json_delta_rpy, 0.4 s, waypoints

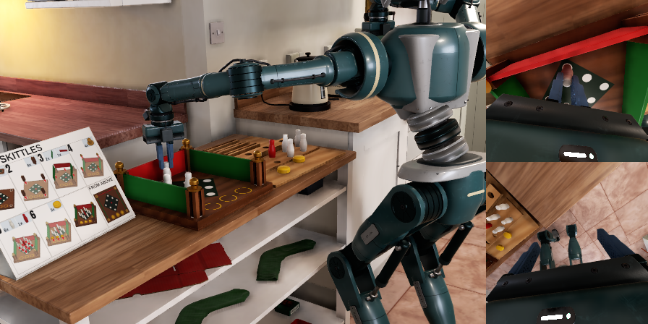R 389 -150 1048, 0 0 -100, 0 -100 0, 110. L 334 674 817, 0 0 -100, -7 -100 0, 16. Base. Camera -1144 1167 1295, 85 -43 -30, -46 -89 -4

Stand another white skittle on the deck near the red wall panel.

{"right": {"position": {"x": 0.0, "y": -0.1, "z": 0.0}}, "left": {"position": {"x": 0.5, "y": -0.2, "z": -0.2}, "rotation": {"roll": 0.0, "pitch": -0.1, "yaw": 0.0}, "grip": 0.31}}
